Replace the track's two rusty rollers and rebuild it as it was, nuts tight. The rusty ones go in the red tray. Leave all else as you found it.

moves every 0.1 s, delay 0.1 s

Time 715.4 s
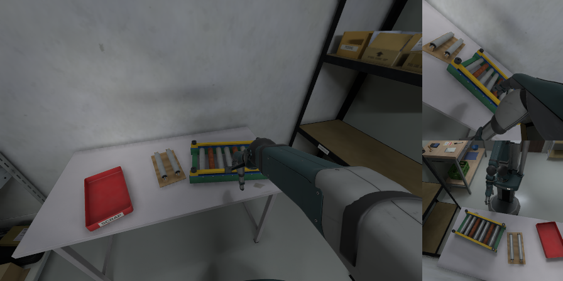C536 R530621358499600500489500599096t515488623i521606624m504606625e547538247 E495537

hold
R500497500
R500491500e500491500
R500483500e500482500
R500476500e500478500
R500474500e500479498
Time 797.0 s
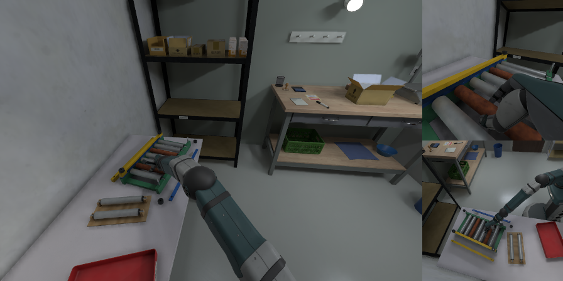C536 R416677421440580503502498600016t516524624i515566625m506544569e496597328 E495537

Rt500519495i502483495m500500497
R500499500499500499500t501522494i503481494m500500497
R500498501498500498500t501525492i503478492m500500497
R500496501496500497500t501527491i504476491m500501498
R499494500496500497500
R499493500496500497500m500501499
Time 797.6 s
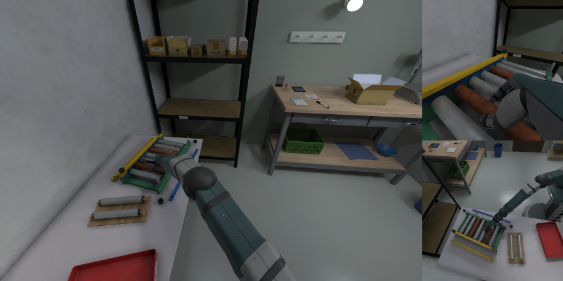C536 R416677421442582500502501600015t516525624i515566625m507544563e496597328 E495537

R499492500496500497500
R500493500496500497500
R500494498497500498500
R501495498497500498500
R503494498498500498500
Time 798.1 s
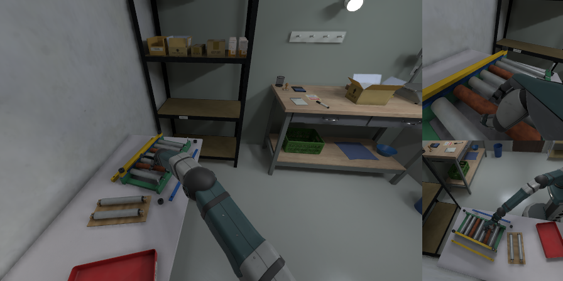C536 R416675421446584495503508600015t516526624i517567625m507545563e496599329 E495537

R507495496
R509496495
R509494495500499499500
R507489496
R505483497
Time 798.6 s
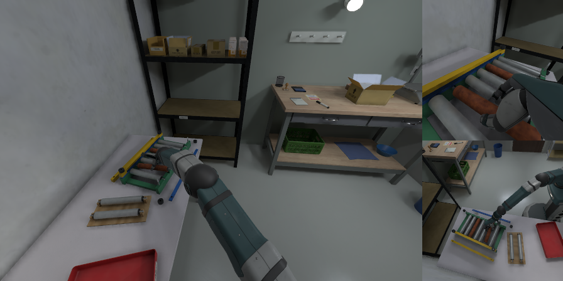C536 R420673420448585493503510599015t514526624i517567625m507545563e497594328 E495537

R504476498501500500500t507524492i502475490
R505467499
R506462498
R505463498
R504470498
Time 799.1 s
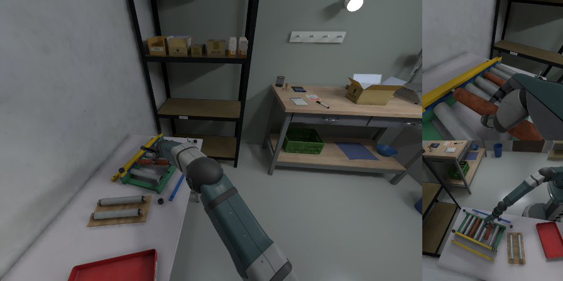C536 R422660419448585494503509600015t514526624i515566625m507545563e500585325 E495537

R503479499501499500500
R502486499
hold
hold
hold
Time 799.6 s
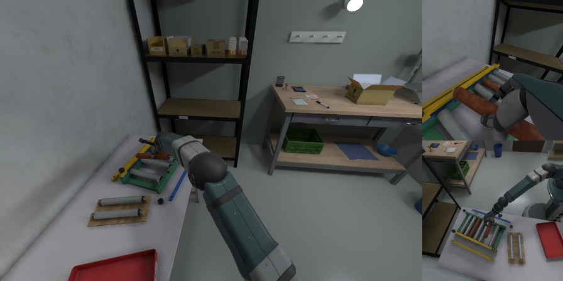C536 R424650419449586495502508600015t514526624i515566625m507545563e502579323 E495537

R501498500 E508502
E530507
E563515
E597522
E623529
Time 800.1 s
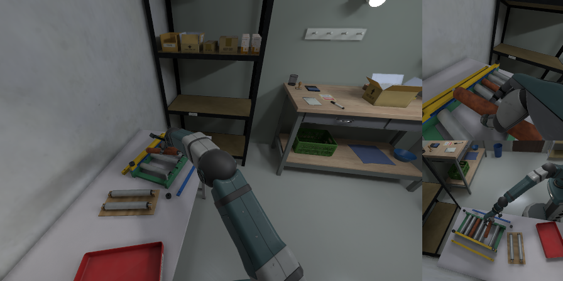C538 R443650426449586500512508599015t514526624i515566625m507545563e512579323 E500538

E636532
E633531
E615527
E584519
hold
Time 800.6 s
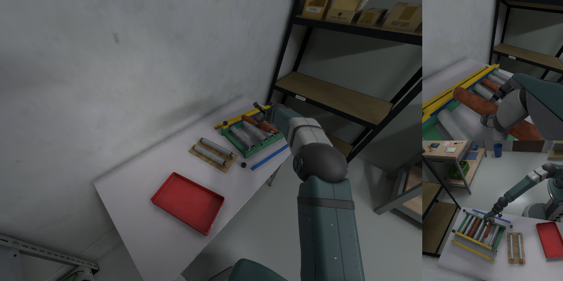C547 R578647424459586532571508570015t514526624i515566625m507545563e568576301 E538547

hold
hold
hold
hold
hold
hold
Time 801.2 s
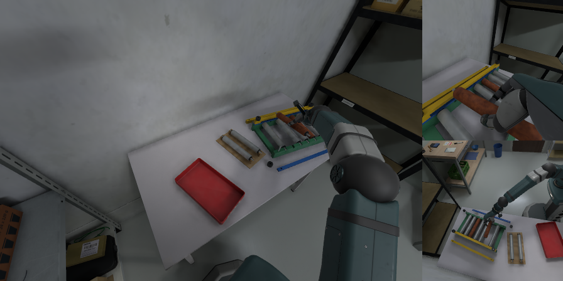C549 R609646409465586538581508558015t514526624i515566625m507545563e579575289 E548549

R494499497
R487500494500499501500
R475502489500498501500
R465504485500497501500
R456505481501496502500
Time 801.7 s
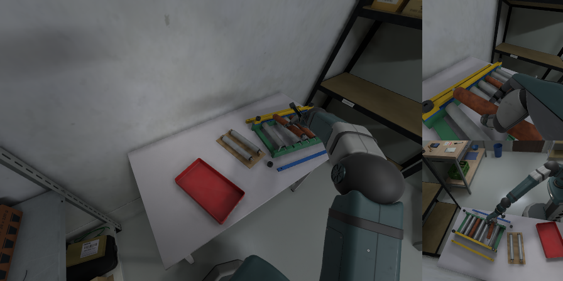C549 R601647406463585537580508559015t514526624i515566625m507545563e577571288 E548549

R452505479501496502500
R451505479500496502500
R451506479500495502500
R451506479500495502500
R453506479500495502500
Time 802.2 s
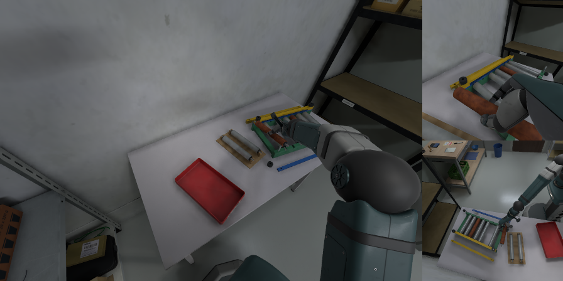C549 R577651395458583536575510565015t514526624i515566625m507545563e568560281 E548549

R455505478500495502500
R456505477500495502500
R458505477500496502500
R460506477500496502500
R462505476500496502500t505525492
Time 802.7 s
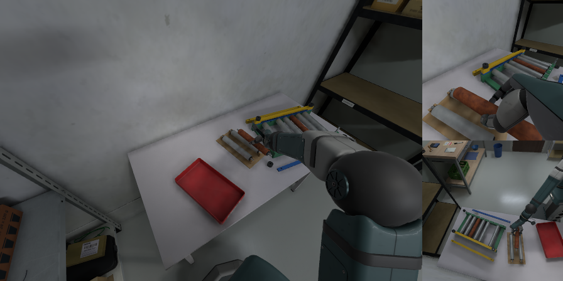C549 R555654383452582532569512571015t514526624i515566625m507545563e559554276 E548549

R463505476500496502500
R465504476500495502500
R466505476500495502500
R468505476500496502500
R469505476500496502500
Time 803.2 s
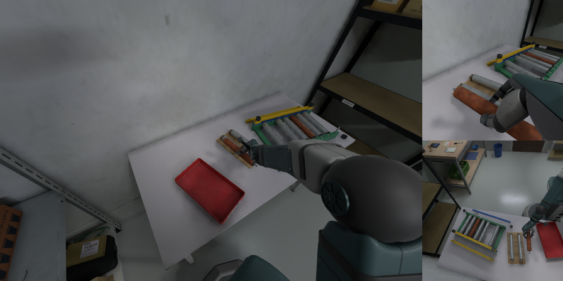C549 R536657370447580529562514577015t515526624i515566625m507545563e553550271 E548549

R471504476500496502500
R472504476499496502500
R474505476499496502500
R475504477500496502500
R476504477500496501500
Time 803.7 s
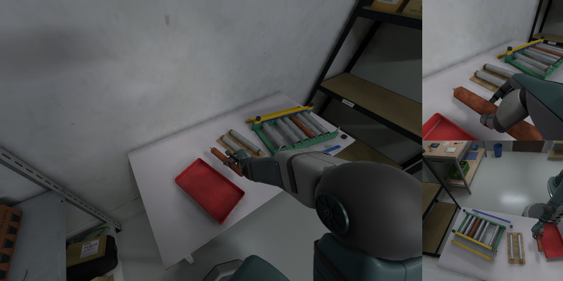C549 R522660358442578524556516581015t515526624i515566625m507545563e548547267 E548549

R476504477500495501500
R478504477500496502500
R479503477499496502500
R480503478499496501500
R481503478500496501500
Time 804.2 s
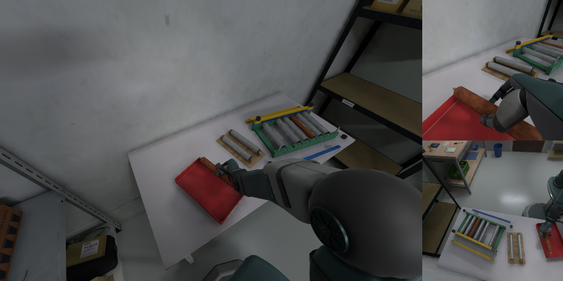C549 R511663346439577520550518585015t515526624i515566625m507545563e544545264 E548549

R482503479500496502500
R482503479499496502500
R482503479499496501500
R482503479500496502500
R483503478500496502500
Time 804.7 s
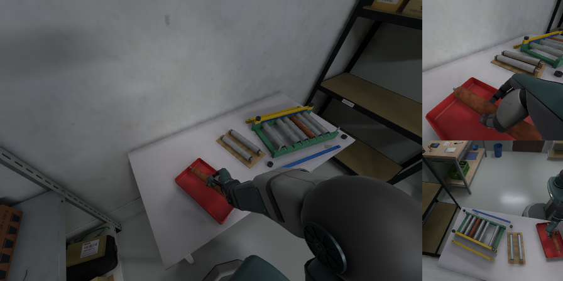C549 R502665335436576515543519588015t515526624i515566625m507545563e541544261 E548549

R483503479499496501500
R485502483499496501500
R489502487500497501500
R494501492
hold
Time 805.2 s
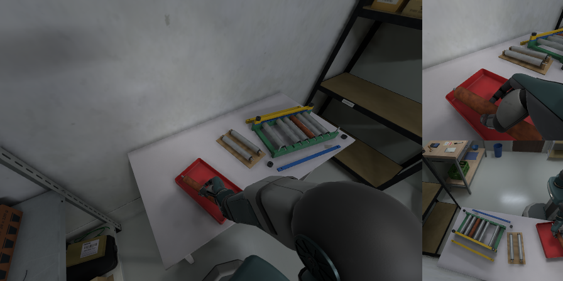C549 R495667326434574511538520590015t515526624i515566625m507545563e537544259 E548549

hold
hold
hold
R500503500
R500508500
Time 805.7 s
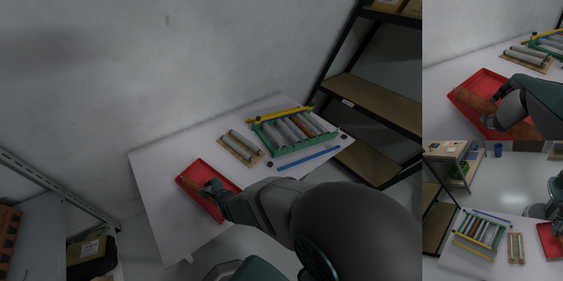C549 R495667326434574511538520590015t515526624i515566625m507545563e537544259 E548549

R500513500
R500516500
R500516500
R500515500
R500512499
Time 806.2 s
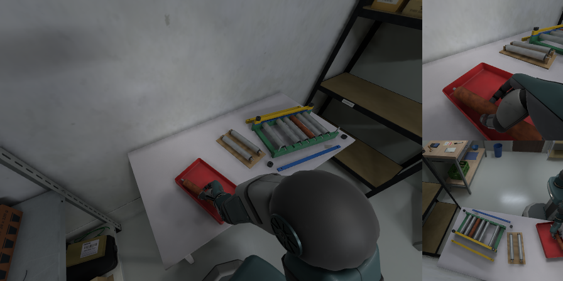C549 R495675326434574511538521590015t515526624i515566625m507545563e534549265 E548549

R500510499t502519495i503481494
R500505500t501507499i501493499
Rt500499500i500501500
R501499500t501497500i500503500
Rt501495500i500504500
